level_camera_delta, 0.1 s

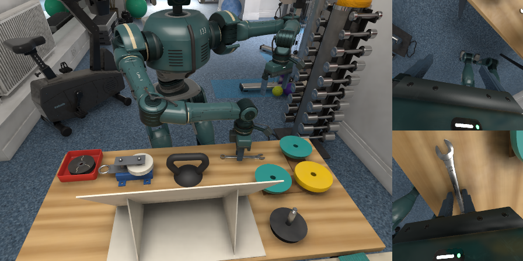R 168 641 638, 1 100 -1, -1 -1 -100, 22. L 333 492 884, 1 100 -1, -87 0 -49, 110. Base. Camera 655, 0 63 77, 100 0 0

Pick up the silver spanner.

R500500500500500500479 B500500500
